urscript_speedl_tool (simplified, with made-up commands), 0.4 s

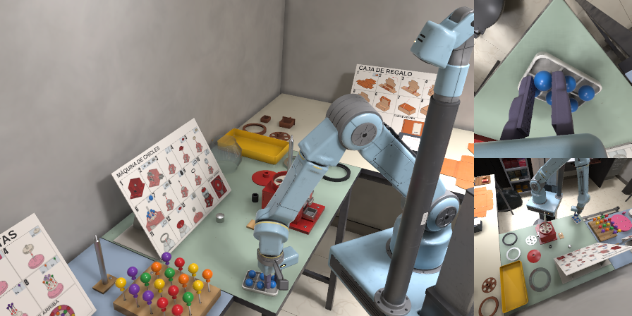R 89 879 840, 1 100 -1, -88 0 -47, 20. Base. Camera 918, 0 50 86, 100 0 0

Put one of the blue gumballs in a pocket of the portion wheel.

speedl(in_tool([0.000, 0.000, -0.022, 0.00, 0.00, 0.00]), a=5)
rq_move(195)
set_base([0.000, 0.000, 0.000])
